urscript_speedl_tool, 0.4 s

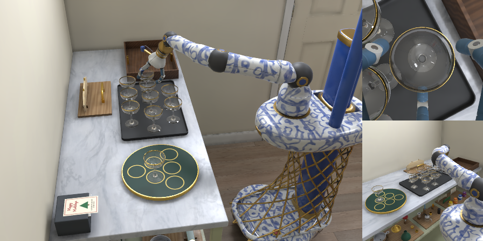R -157 1036 1754, -47 87 17, 70 24 68, 97, tips 0 -57 147, 49 28 146, -49 28 146. Camera 1135, 1 60 80, 100 -1 0

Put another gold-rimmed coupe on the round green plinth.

speedl(in_tool([0.000, 0.000, 0.001, 0.00, 0.00, 0.00]), a=5)
rq_move(105)
set_thumb([0.000, 0.020, 0.000])
set_index([-0.019, -0.013, 0.000])
set_middle([0.020, -0.011, 0.000])
